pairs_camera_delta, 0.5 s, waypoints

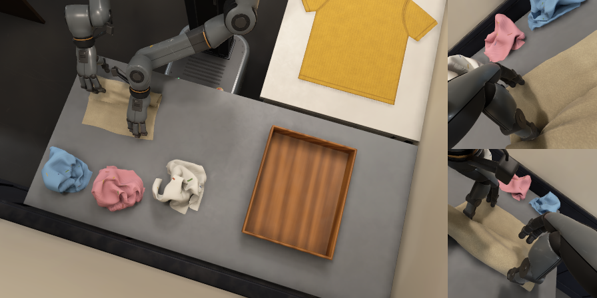R -425 -245 1170, 13 31 94, -19 94 -28, 62, tips 17 7 123, 27 86 125, 6 86 124, -16 86 121. L -305 -113 1196, -4 16 99, 19 -97 16, 92, tips 17 4 123, 28 -99 125, 6 -108 123, -17 -98 121. Base. Camera 1165, 0 -20 -98

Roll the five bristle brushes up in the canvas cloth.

R: position x=+1 y=+0 z=+0 grip=+1 thumb thumb_x=+0 thumb_y=+0 thumb_z=+0 index index_x=+0 index_y=+0 index_z=+0 middle middle_x=+0 middle_y=+0 middle_z=+1 ring ring_x=+0 ring_y=+0 ring_z=+0 | L: position x=+0 y=+5 z=-1 rotation rx=+1.5 ry=+0.4 rz=+0.0 grip=-13 thumb thumb_x=+0 thumb_y=-10 thumb_z=+1 index index_x=+0 index_y=+4 index_z=+1 middle middle_x=+0 middle_y=+6 middle_z=+2 ring ring_x=+0 ring_y=+2 ring_z=+0 | base forward=+0 left=+0 turn_left=+0.0
